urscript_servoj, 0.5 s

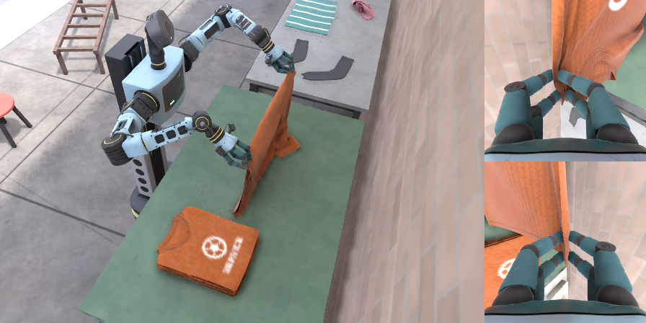R joints 137 71 -114 110 78 -65 42, 579 -328 348, 77 -1 -64, 64 0 77, 0, tips 18 -6 131, 19 10 131, -19 9 131, -19 -6 131. L joints 138 63 -116 112 78 -65 52, 580 273 349, 76 0 -64, -64 0 -76, 0, tips 19 -4 127, 19 -20 130, -19 -11 133, -19 6 131. Torso joints 645. Base. Camera 817 -1150 1366, -19 62 -76, 94 34 4
servoj([2.3848, 1.2355, -1.9946, 1.9132, 1.3680, -1.1289, 0.7343]) # right
rq_move(255) # right
set_thumb([0.018, -0.006, 0.131]) # right
set_index([0.019, 0.010, 0.131]) # right
set_middle([-0.019, 0.009, 0.131]) # right
set_ring([-0.019, -0.006, 0.131]) # right
servoj([2.4009, 1.0981, -2.0205, 1.9463, 1.3552, -1.1270, 0.9040]) # left
rq_move(254) # left
set_thumb([0.019, -0.004, 0.127]) # left
set_index([0.019, -0.020, 0.130]) # left
set_middle([-0.019, -0.011, 0.133]) # left
set_ring([-0.019, 0.006, 0.131]) # left
set_torso([0.645])
set_base([0.000, 0.000, 0.0000])

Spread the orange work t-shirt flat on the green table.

servoj([2.3858, 1.2376, -1.9937, 1.9147, 1.3674, -1.1297, 0.7342]) # right
set_thumb([0.019, 0.024, 0.109]) # right
set_index([0.019, -0.032, 0.097]) # right
set_middle([-0.019, -0.032, 0.097]) # right
set_ring([-0.019, 0.034, 0.097]) # right
servoj([2.4018, 1.0996, -2.0196, 1.9484, 1.3543, -1.1275, 0.9058]) # left
rq_move(255) # left
set_thumb([0.019, -0.025, 0.111]) # left
set_index([0.019, 0.019, 0.105]) # left
set_middle([-0.019, 0.035, 0.095]) # left
set_ring([-0.019, -0.034, 0.096]) # left
